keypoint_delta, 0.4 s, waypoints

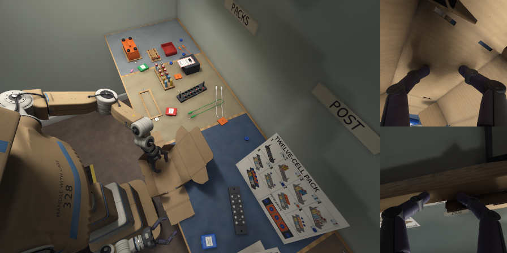R -54 1035 42, 90 14 42, -38 -24 89, 46, tips 0 -31 146, 0 31 147. L -119 999 334, 27 95 -16, 51 0 86, 48, tips 0 34 146, 0 -31 147. Base. Camera 1869, 3 86 50, 100 -3 0

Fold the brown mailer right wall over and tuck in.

R500479502497517498500494501t500501500i500500500 L498508501501501507494501496t500501501i500495502 B500500500
